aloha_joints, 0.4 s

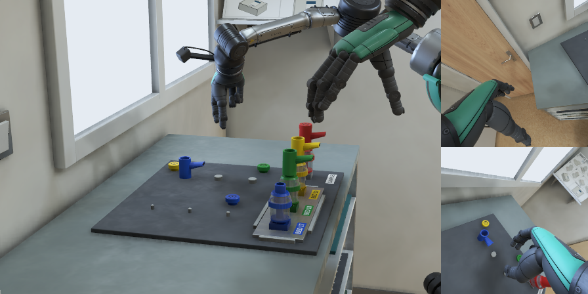R joints 131 42 -130 80 -94 98 -64, 559 -377 167, -1 1 -100, 2 -100 -1, 42, tips 15 18 124, 24 75 125, 6 76 125, -10 40 66, -21 39 59. L joints 111 69 -59 116 87 -103 46, 421 266 336, -1 0 -100, -100 -3 1, 96, tips 15 12 123, 21 -106 124, 4 -106 125, -13 -107 122, -28 -104 102. Torso joints 262. Base. Camera 678 1174 553, -7 -96 -28, -100 8 -2
[1.936, 1.200, -1.038, 2.030, 1.515, -1.803, 0.811, 1.00, 0.015, 0.012, 0.123, 0.021, -0.106, 0.124, 0.004, -0.106, 0.125, -0.013, -0.107, 0.122, -0.028, -0.104, 0.102, 2.294, 0.729, -2.276, 1.397, -1.646, 1.706, -1.122, 0.44, 0.015, 0.018, 0.124, 0.024, 0.075, 0.125, 0.006, 0.076, 0.125, -0.010, 0.040, 0.066, -0.021, 0.039, 0.059, 0.262, 0.000, 0.000, 0.000]

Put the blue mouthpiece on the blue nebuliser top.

[1.934, 1.203, -1.038, 2.032, 1.516, -1.801, 0.810, 1.00, 0.015, 0.012, 0.123, 0.021, -0.106, 0.124, 0.004, -0.106, 0.125, -0.013, -0.107, 0.122, -0.028, -0.104, 0.102, 2.004, 0.661, -2.162, 1.033, -1.793, 1.487, -1.383, 0.44, 0.015, 0.018, 0.124, 0.024, 0.075, 0.125, 0.006, 0.076, 0.125, -0.010, 0.040, 0.066, -0.021, 0.039, 0.059, 0.263, 0.000, 0.000, 0.000]
